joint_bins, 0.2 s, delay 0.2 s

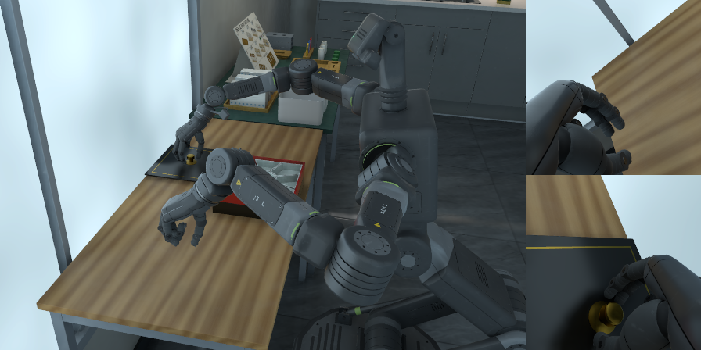R joints 103 39 -107 63 118 -44 -33, 673 -239 28, 0 0 -100, 71 71 0, 40, tips 15 20 124, 24 74 126, 7 74 126, -10 40 66, -22 39 60. L joints 137 84 -113 120 78 -70 38, 466 373 166, 0 0 -100, -100 0 0, 23, tips 16 -28 125, 24 -66 125, 6 -66 125, -10 -41 66, -21 -39 59. Torso joints 171. Base. Camera 146 1173 797, 17 -86 -49, -98 -21 2

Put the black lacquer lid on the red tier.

128 128 128 128 128 128 128 41 129 133 128 128 126 129 128 125 129 128 128 128 128 128 128 128 128 128 128 128 128 128 60 128 128 128 128 128 128 128 128 128 128 128 128 128 128 128 128 128 128 128
